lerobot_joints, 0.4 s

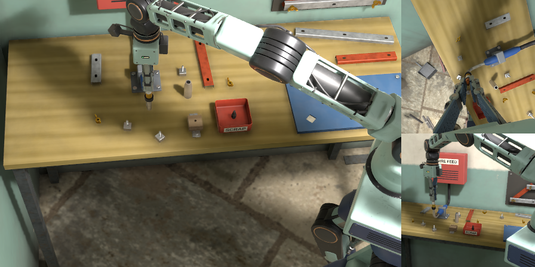R joints -12 60 -35 55 32 73 141, 686 -31 979, 0 0 -100, 37 -93 -1, 10. Torso joints 404. Camera 192 936 2342, 19 -53 -83, -92 -39 4
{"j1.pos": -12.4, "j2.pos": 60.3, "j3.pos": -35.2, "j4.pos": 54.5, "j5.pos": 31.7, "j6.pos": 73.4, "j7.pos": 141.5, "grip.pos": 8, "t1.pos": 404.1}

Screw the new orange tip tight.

{"j1.pos": -11.4, "j2.pos": 59.9, "j3.pos": -32.9, "j4.pos": 54.1, "j5.pos": 29.6, "j6.pos": 73.2, "j7.pos": 130.1, "grip.pos": 19, "t1.pos": 404.2}
